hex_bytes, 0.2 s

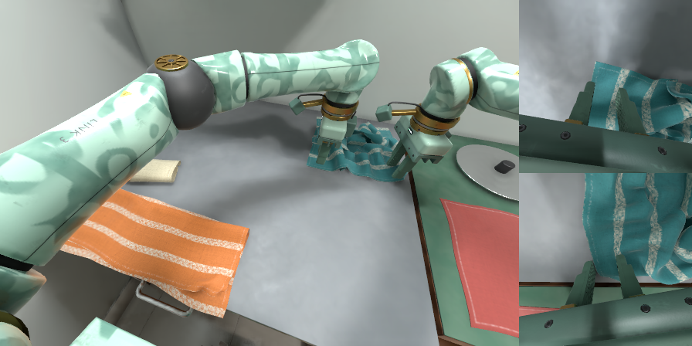R 325 366 324, 0 100 -1, 9 1 100, 30. L 158 366 370, -1 100 0, 29 0 96, 30. Base. Head 18 50. Camera 1179, 0 77 64, 100 0 0

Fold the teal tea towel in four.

80580386B800800800BAB7EF80E868800800800BA9800800800800800
